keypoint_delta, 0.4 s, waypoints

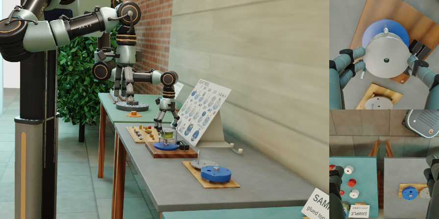R -106 170 1147, 3 100 0, -30 1 95, 126, tips 0 -75 146, 12 74 147, -12 74 147. L 38 405 1776, 1 100 0, 78 -1 63, 66, tips 0 46 145, 12 -37 147, -12 -38 147. Base. Camera 519, 1 18 98, 100 -7 0

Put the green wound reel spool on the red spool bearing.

R500500500t500500500i500500500m500500500 L500530500489499490511499509t500491499i500507499m500508499 B500500500
